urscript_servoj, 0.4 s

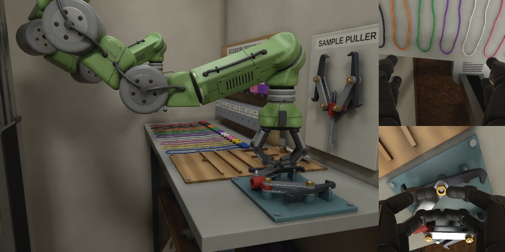R joints 10 16 19 75 124 142 143, 543 -282 44, -1 0 -100, 87 -48 0, 12, tips 18 -14 131, 18 13 131, -18 8 130, -18 -8 130. L joints 27 -32 79 69 65 -154 129, 393 355 119, 0 0 -100, 0 -100 0, 126, tips 18 74 147, 18 -74 147, -18 -74 147, -18 74 147. Torso joints 788. Base. Camera 153 -828 259, 30 94 -18, 95 -31 -1
servoj([0.1784, 0.2708, 0.3403, 1.3046, 2.1685, 2.4779, 2.5000]) # right
rq_move(231) # right
set_thumb([0.018, -0.014, 0.131]) # right
set_index([0.018, 0.013, 0.131]) # right
set_middle([-0.018, 0.008, 0.130]) # right
set_ring([-0.018, -0.008, 0.130]) # right
servoj([0.4677, -0.5598, 1.3711, 1.1996, 1.1425, -2.6933, 2.2459]) # left
rq_move(0) # left
set_thumb([0.018, 0.074, 0.147]) # left
set_index([0.018, -0.074, 0.147]) # left
set_middle([-0.018, -0.074, 0.147]) # left
set_ring([-0.018, 0.074, 0.147]) # left
set_torso([0.788])
set_base([0.000, 0.000, 0.0000])

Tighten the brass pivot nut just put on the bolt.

servoj([0.1665, 0.2689, 0.4224, 1.1929, 2.2297, 2.3755, 1.6084]) # right
rq_move(222) # right
set_thumb([0.018, -0.016, 0.131]) # right
set_index([0.018, 0.016, 0.131]) # right
set_middle([-0.018, 0.015, 0.130]) # right
set_ring([-0.018, -0.015, 0.130]) # right
servoj([0.4681, -0.5614, 1.3719, 1.2007, 1.1429, -2.6936, 2.2458]) # left
set_base([0.000, 0.000, 0.0002])
